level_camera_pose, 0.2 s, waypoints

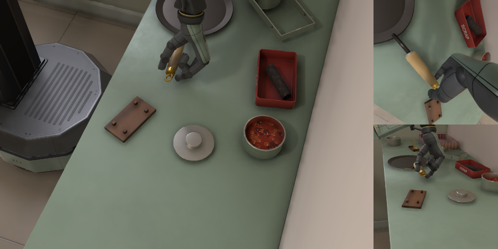R -36 1071 835, -64 71 -28, 77 61 -19, 20, tips 19 29 149, 20 84 150, 8 52 84, -13 48 76. Camera 1122, 0 85 53, 100 0 0
R491768459436571472577561481020t500500500i500500500m500500500r500500500

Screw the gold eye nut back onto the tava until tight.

R490768459464587465593529477020m499500505r500500504
